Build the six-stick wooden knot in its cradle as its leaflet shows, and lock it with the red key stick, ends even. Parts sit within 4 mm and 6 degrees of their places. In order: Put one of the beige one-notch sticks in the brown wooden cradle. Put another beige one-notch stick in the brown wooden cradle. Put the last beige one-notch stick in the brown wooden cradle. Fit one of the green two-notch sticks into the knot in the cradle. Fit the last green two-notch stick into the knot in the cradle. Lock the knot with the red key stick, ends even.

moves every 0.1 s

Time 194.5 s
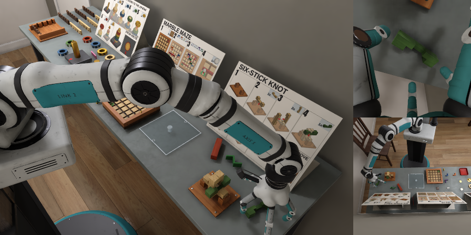C544 R570707361500600500599500513117t500433646i613464629m539554647r461554647l387463629e485586368

R499512500
R498509500
R499505500l497499497
R499502500l496499496
hold
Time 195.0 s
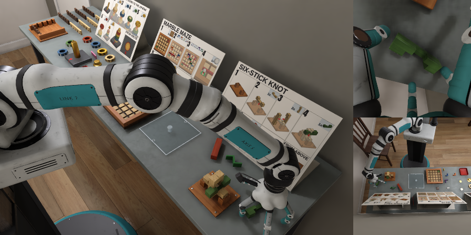C544 R569711361500600500599500513117t500433646i613464629m539554647r461554647l390464631e486590368

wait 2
Rt500504500m498497500r502497500l497499497
Rt500507500m496495500r504494500
Rt500510500m494492500r506492500
Rt500509500m493491500r507491500
Rt500507500m497496500r503496500
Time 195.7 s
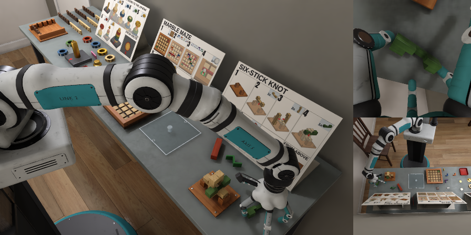C544 R569711361500600500599500513097t500443647i613464629m533546647r467545647l389464631e486590368

Rt500499500m500500499r503496500
Rt500501500m499498500r500499500l498499498
Rt500505500i495501504m497494500r502496500l501500500
Rt500507500i494502505m496493500r502496500l505501504
Rt500508499i494502505m496493499r503495499l507502505
Rt500508499i494502505m495492499r503496499l505502504
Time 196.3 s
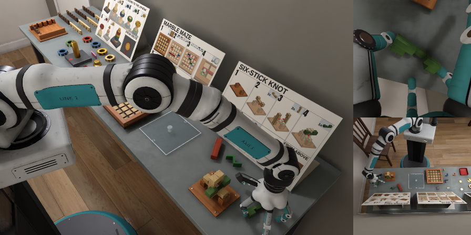C544 R569711361500600500599500513093t500444647i608465633m533547647r470541646l396466637e486590368

Ri494502505m495491499l503501502
Ri494502504
R499497500i494502504
R499495500i494502504m496490499l498499499
R499492500i493502504
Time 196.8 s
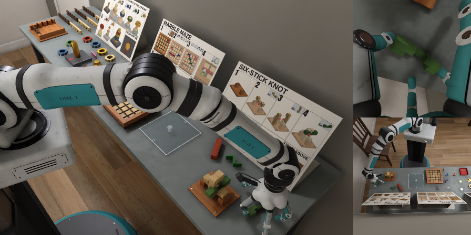C544 R570710361500600500599500513090t500445647i599468640m532547647r472538646l403468642e486589368

R499487500i493502504
R498479501i494502503l499500499
R496471502i494502503
R492465505500499500500l501501501
R488461509500497500500l503501502
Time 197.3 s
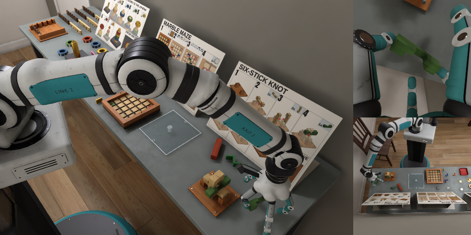C544 R568698362500600500599500514090t500445647i590471645m532547647r472538646l401468640e483579369

R481460514500496499500
R472463518500496499500l501500500
R465469522500494500500
R460477524500493500500l501500500
R456487524500493500500l503501502
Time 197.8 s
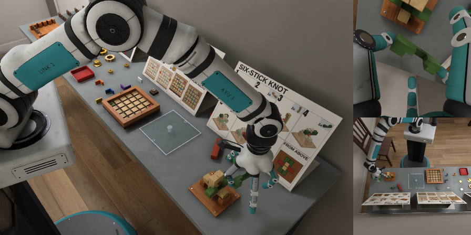C544 R555682371502600500597498522090t500445647i589471645m532547647r472538646l403468641e471554374

R454496523500492501500m497490499l504501502
R458504521500493502500
R465511517500494502500
R473517511501495502500m496490499l503501501
R482521506
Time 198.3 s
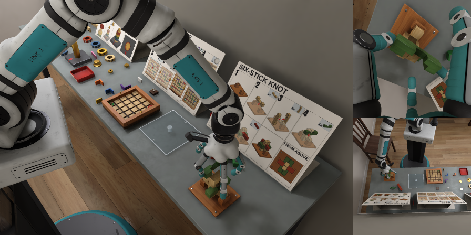C544 R532684383501600500594499535090t500445647i589471645m533546647r472538646l408470644e464546379

R490522503500499501500l503501501
R496519501
R499515500
R500510500
R499505500
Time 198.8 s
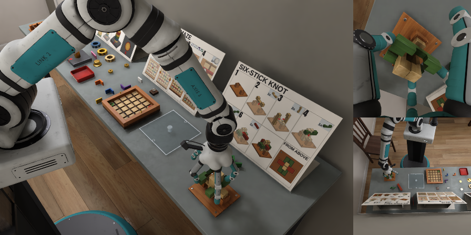C544 R530694384500600500593500536090t500445647i589471645m533546647r472538646l411471645e468550380

hold
R499499499
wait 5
R500500499
hold
hold
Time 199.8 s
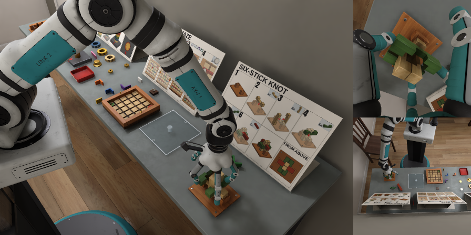C544 R530695383500600500593500536090t500445647i589471645m533546647r472538646l411471645e468551379

hold
R499499500500501500500
R499499500500503500500
R500500499501505500500
R500501499501506500500
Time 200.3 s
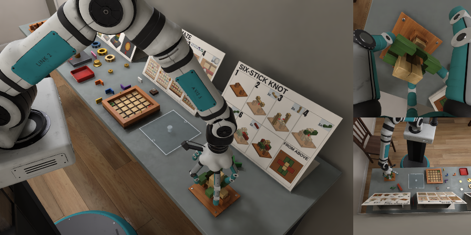C544 R530695383500600501595500531090t500445647i589471645m533546647r472538646l411471645e468551379

R500501499500505500500
R500500499500503500500
R501499498
R502499496
R501499496
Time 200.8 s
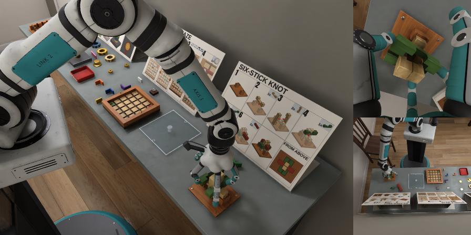C544 R531695382500600501596500527090t500445647i589471645m533546647r472538646l411471645e469552379

R499499497
R498499498500499499500
R498499498500497499500
R499499498500495500500
R501499499500494500500
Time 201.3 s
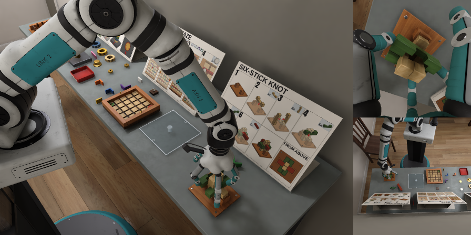C544 R531695381500600501595500533090t500445647i589471645m533546647r472538646l411471645e469552378

R501499499500495500500
R502499498500496500500
hold
R500499499500499500500
hold
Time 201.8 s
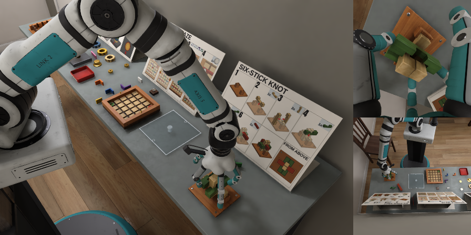C544 R532695381500600501593500537090t500445647i589471645m533546647r472538646l411471645e469552378

hold
R500499498
R501500497
R502501496
R502501496
R501503497
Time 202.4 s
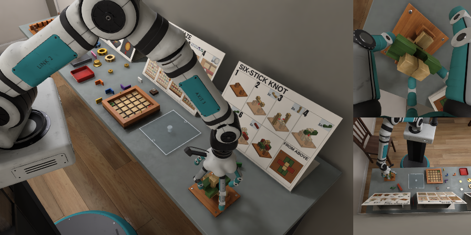C544 R533696380500600501593500537090t500445647i589471645m533546647r472538646l411471645e470553377

R500505498
R500505499m495491499
R500503500
R499501500
hold
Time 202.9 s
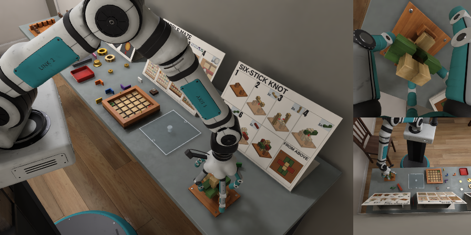C544 R533698379500600501593500537090t500445647i589471645m533546647r472538646l411471645e471555377

hold
hold
R500500499
R500501499500501500500
R499502500
R499502500
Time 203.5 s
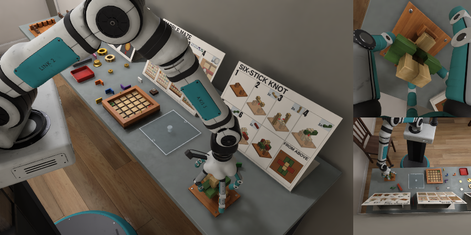C544 R533699379500600501593500537090t500445647i589471645m533546647r472538646l411471645e472555377

R499502500
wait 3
Rt500504500m498495500
Rt500499500m500499500
Rm500501500r500501500
Rt500499500m500501500r499501500
Rm501501500r499502500
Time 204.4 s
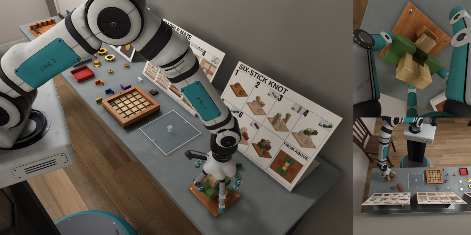C544 R533700379500600501593500537093t500443647i589471645m533548647r472539646l411471645e472556377

Rt500499500m501501500r498502500
Rt500495500i502499499m503504500r497505500l498500499
Rt500492500i512496493m505506500r493510501l489496494
Rt500490500i516495491m507508500r490513501l484495491
Rt500494500i516495490m505505500l486496492
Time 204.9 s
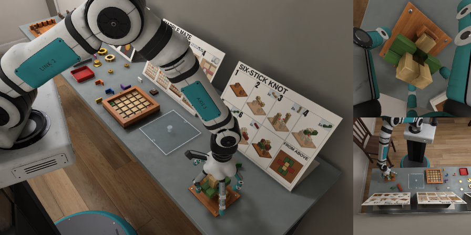C544 R533700379500600501593500537114t500434647i601467639m539555647r464550647l399467639e472556377

Rt500498500i512496491m502502500r495506500l488496491
Ri508497493m500499500l491497493
R499498499i506498495m499498500l493498494
R499495499r500501500
R499489500
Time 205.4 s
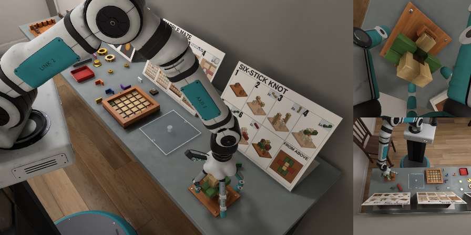C544 R533699379500600501593500537118t500433647i612463630m540554647r461554647l388464630e471555377

R500481500
R500474500
R499469500
R498471500
R499479499
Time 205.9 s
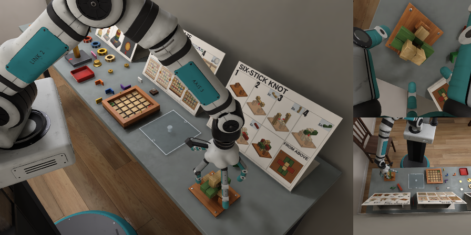C544 R533685379500600501593500537117t500433647i612463630m540554647r461554647l388464630e465547377

R499488499
hold
hold
hold
R500499504499497500500t500503500m498498500r502497500
R501499510499494500500t500506500m496495500r504495500
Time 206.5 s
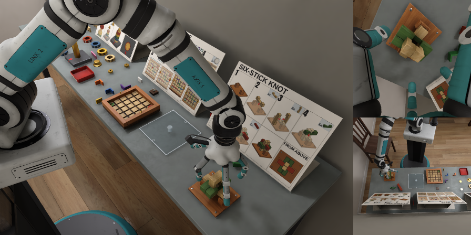C544 R533683381500600500592500539115t500435647i612463630m539553647r462553647l388464630e464545377

R502500517499489500500t500509500m494493500r506492500
R502500523499485500500t500509500m494491500r506491500
R503501531498481501500t500507500m493491500r507490500
R503503536498477502500t500505500m493490500r507490500
R503506539498475502500t500506500m493490500r507490500
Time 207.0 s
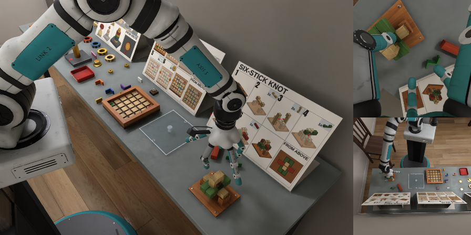C544 R535684394499600497576503565089t500445647i612463630m530542647r470541647l388464630e465548385

R502508539498476501500t500508500m494491500r503496500
R502512538498477502500t500510500m497496500r503496500
R501515536498478502500t500503499m498498499r502497499
R501516530498482502500t500509498i498501501m494492498r507491498l501500501
R500515523499487502500t500503500i500500499m499499500r501499500l499499499
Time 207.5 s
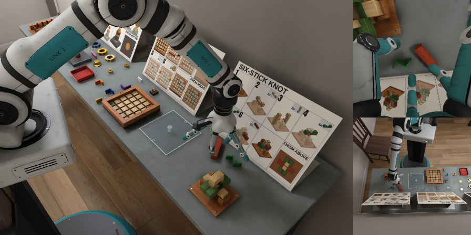C544 R536692416497600491540510591064t500457646i611464631m523532646r477531646l388464630e469557398

R500512514500491501500t500504499i500500499m498497499r502498499l500499500
R500507508500495500500t500500501i502499498m502503501r498503501l499500499
R499503503500498500500i501500500
R499501501500499500500
Ri500500501
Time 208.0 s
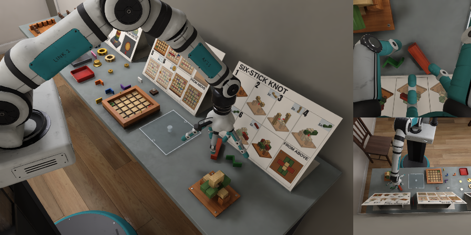C544 R536695419496599490533511594066t500459647i613463629m524533647r476533647l387464629e471560401

hold
hold
R499503499i501500499
R500508499
R500516499
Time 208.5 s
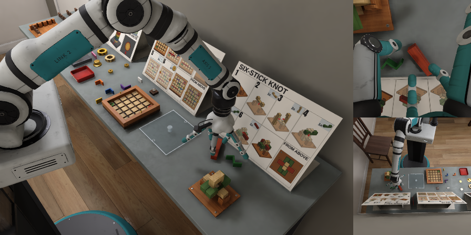C544 R536698419496599490533511594066t500459647i611464631m524534647r476534647l387464629e471562401

R500520500i502499498
R500521500
R499518499
R499515499
R499512499
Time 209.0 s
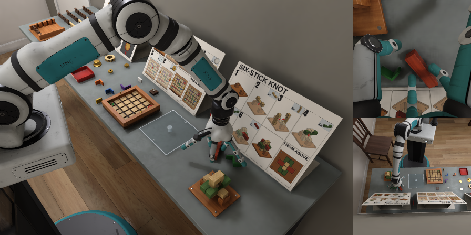C544 R536709419496599490533511594066t500459647i613463629m524534647r476534647l387464629e475569403

R499509499
R499506499
hold
hold
hold
Rt500504500m498497500r502497500
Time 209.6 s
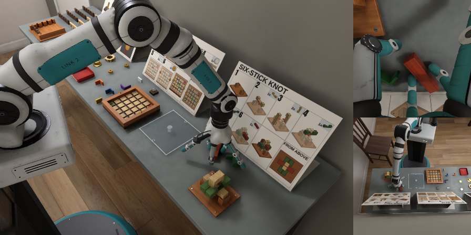C544 R536711419497599490533511594066t500459647i613463629m524534647r476534647l387464629e476571403

Rt500505500m497495500r503496500
Rt500505500r503496500
Rt500505500m497495500r503496500
Rt500505500m497496500r503496500
Rt500505500m497496500r503496500
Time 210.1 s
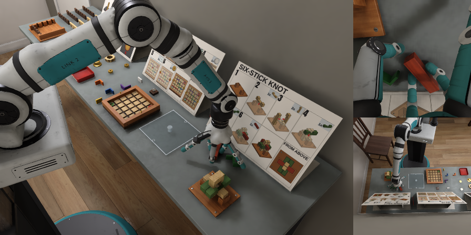C544 R536711419497599490533511594051t500467647i613463629m520527647r480528647l387464629e476571403

Rt500505500m497496500r503496500
Rt500505500m497496500r503496500
Rt500505500m499500500r500500499
Rt500505500r500501500
Rt500505500
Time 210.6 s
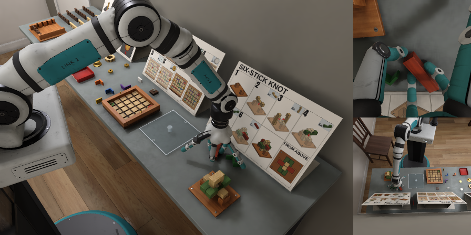C544 R536711419497599490533511594043t500475647i613463629m519525647r480526647l387464629e476571403

Rt500505500
Rt500505500
Rt500505500
Rt500505500
Rt500505500
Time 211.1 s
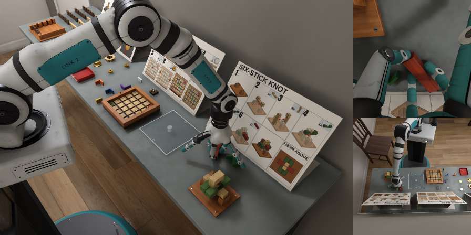C544 R536711419497599490533511594039t500481647i613463629m519525647r480526647l387464629e476571403

Rt500505500
Rt500502498i499500501m497496498r503497498l501500501
Rt500504497i497501503m495493497r505494497l504501504
Rt500506495i493502506m494491496r507492496l506502505
Ri492503507m494494497r506494497l507502506
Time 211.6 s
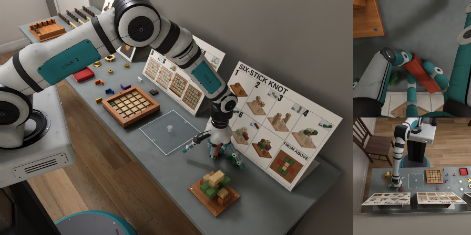C544 R536711419497599490533511594031t500486645i609464633m518521646r482523645l391465633e476571403

Rt500505497m494497498l506502505
Ri494502505l506502505
Ri494502505m493498498l506502505
Rt500503499i494502504r506497498l506502504
R500498499i497501502l503501502
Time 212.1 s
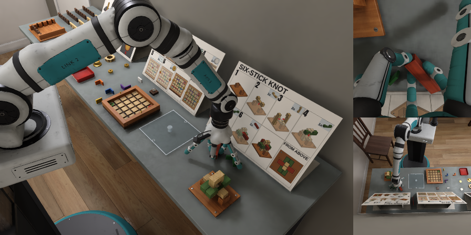C544 R536711419497599490533510594030t500487644i599468640m517521646r482523645l400468640e476571403

R500496499i498500501m493498498l502500501
R500493499i497501502l503501502
R499488500r507497498l504501502
R499481499m492498498
R500474498l503501501
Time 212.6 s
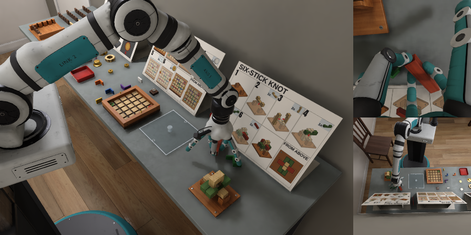C544 R536705419497599490533511594031t500487645i596469642m517522646r482523646l405469642e474567402

R501468495501498499500l503501502
R501462492501496498500r508497497l504501502
R502458487501494498500l504501502
R504457482501492497500t500502499m492498497l502501501
R506459476501489497500r509497497l502501501
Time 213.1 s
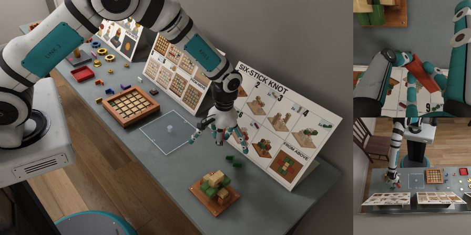C544 R538683413502600492523507597030t500487644i596469642m517522646r482523646l409470644e466553397

R507462471501486497500m491498497
R509467465501484497500
R511472461500482497500l501500500
R511480457498480498500
R511487455497479499500
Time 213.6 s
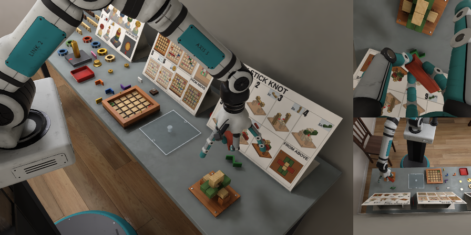C544 R544669392509599494489507599030t500487645i596469642m517522646r482523646l411471645e460542386

R511495453497478499500t500501499m490498497r510497497
R511502453497478500500
R510510454497479501500
R508517456497481502500
R507524461497483503500t500501500
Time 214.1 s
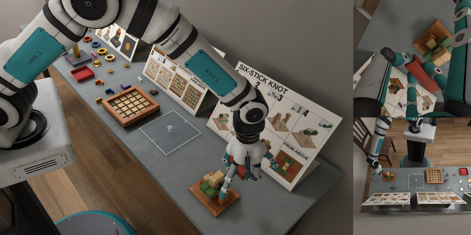C544 R550674368510599493452511587031t500487644i596469642m517522646r482523646l411471645e464546375

R506530466498485503500
R504533473498488502500
R502532480499492502500
R501528488499495501500m490497496r511497496
R500522494
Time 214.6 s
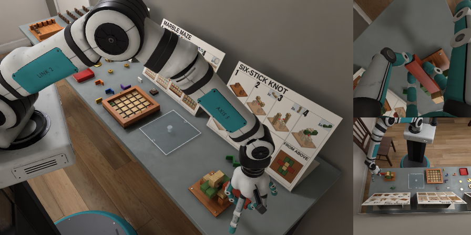C544 R552691356507599492437510577031t500487645i596469642m517522646r482523646l411471645e473558368

R500515498500499500500
R499510500m490498497
R499505500r510498497
hold
hold
Rr511497497
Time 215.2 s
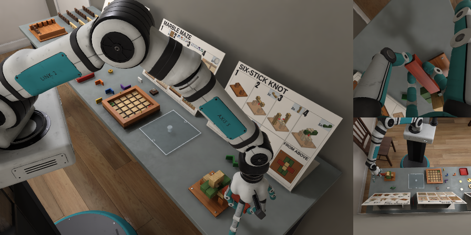C544 R552695356506599492437510577031t500486645i596469642m517522646r482523646l411471645e475562368

hold
R498499501
R498500502
R497501503
R496503504500500501500
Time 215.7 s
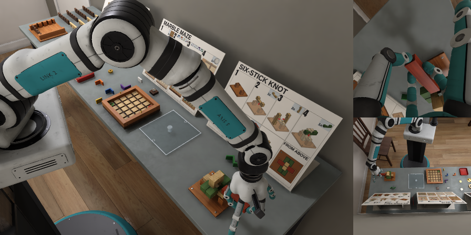C544 R552696356507599492437510577031t500486645i596469642m517522646r482523646l411471645e475562368

R496503504r511497496
R497502504500500501500
R497500503
R497500503t500501500
R497499502
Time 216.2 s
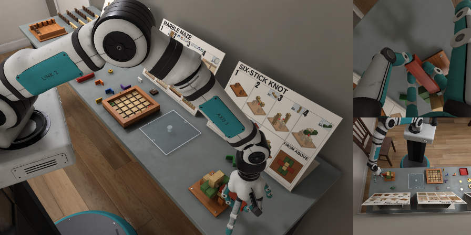C544 R551697359505600492437509577031t500486645i596469642m517522646r482523646l411471645e476562369

R497499501499500500500
R497499501
R497499502
R498499502
R498499502
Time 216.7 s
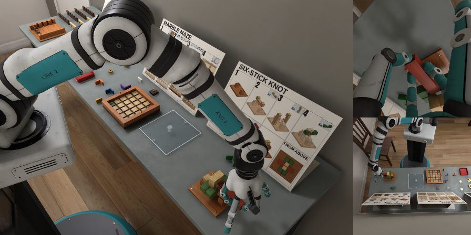C544 R550697359505599491437510577031t500486645i596469642m517522646r482523646l411471645e476562370

R497499502
hold
hold
hold
R498499501500499498500
R497498503500499497500
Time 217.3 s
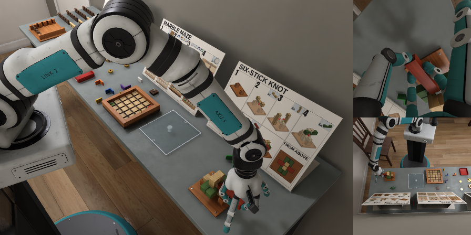C544 R549697360506599491436511576031t500486645i596469642m517522646r482523646l411471645e475561370

R496498504r510498497
R497499503
R497499502
R497499502
R497499502
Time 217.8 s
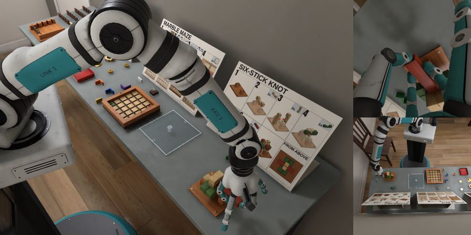C544 R548697362508599491436512576031t500486645i596469642m517522646r482523646l411471645e474559371

R498499502
hold
Rr511497496
hold
hold
R496499503501500501500r510498497
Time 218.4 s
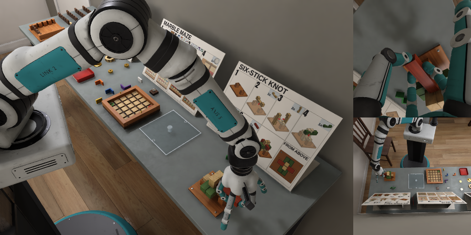C544 R547697362507599491436511576031t500486645i596469642m517522646r482523646l411471645e474559371

R493499505
R493499506
R494500506501500501500
R495500505
R497499503
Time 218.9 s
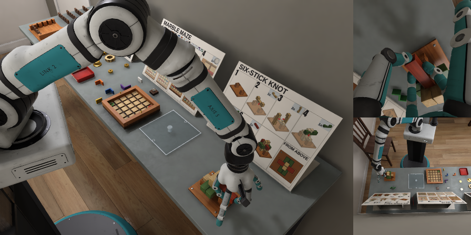C544 R545697365506600493436509576031t500486645i596469642m517522646r482523646l411471645e474558372

R497499502
R496499503
R496499503
R496499503
R497499502
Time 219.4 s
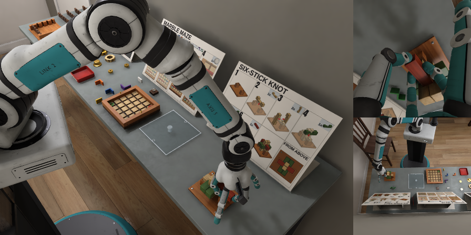C544 R543698367506600493436509576031t500486645i596469642m517522646r482523646l411471645e473558373

R499499501
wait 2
Rm494497498r506497498
Rt500500499m497499499r503499499
Rt500499500m500501500r500501500
Rm500501500r500501500
Rt500499500m500501500r500501500
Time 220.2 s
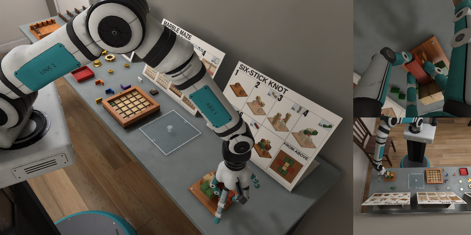C544 R543698367506600493436509576033t500485645i596469642m518522646r481524646l411471645e473558373

Rt500498500m500501500r500501500
Rt500496500m501503500r499503500
Rt500491501i505498496m504507500r496507500l492498496
Rt500484501i509497493m506512500r494512500l487496492
Rt500483501i510497493m506510500l487496492
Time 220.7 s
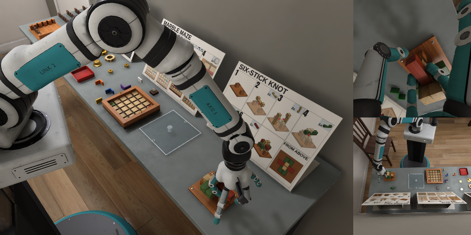C544 R543698367506600493436509576048t500476646i600468640m521528646r477530646l405469642e473558373

Ri512496491m503505500r497505500l487496491
Ri509497493m500500501l491497493
Rt500498500l492497494
Ri503499497m498498500l494498495
Rm498498500r501499501
